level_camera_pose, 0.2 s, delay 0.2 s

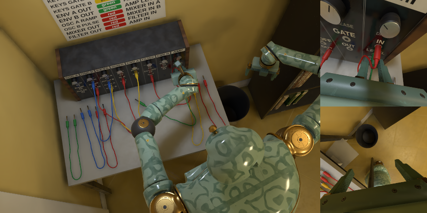R 403 1303 654, 1 100 0, 97 -1 -24, 110. L 23 1289 690, -17 65 74, 97 -2 24, 23. Base. Camera 2227, -5 93 36, 100 6 0
R601826414501600500597499476110 L506822422483565574597498524023 B500500500

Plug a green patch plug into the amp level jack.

R601826413 L508814412483565575597498524023
